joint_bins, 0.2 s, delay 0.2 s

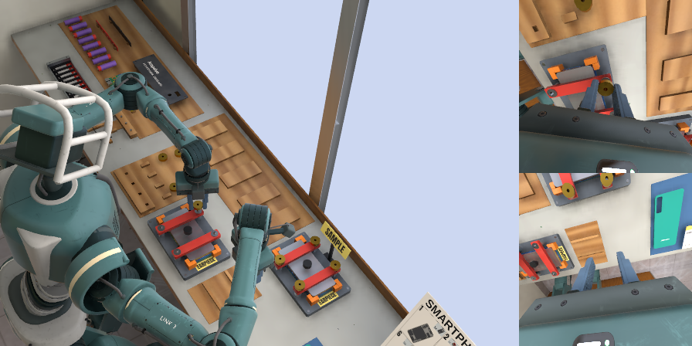R joints 122 73 -103 122 -73 100 -130, 353 -311 173, 0 -1 -100, -1 -100 1, 40. L joints 87 16 -87 104 88 -93 151, 385 -1 62, 0 0 -100, 90 -44 0, 26. Torso joints 367. Base. Camera -154 -991 1545, 39 51 -77, 84 -55 5

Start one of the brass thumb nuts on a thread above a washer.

128 128 128 128 128 128 128 94 128 128 126 128 127 130 128 50 128 128 128 128
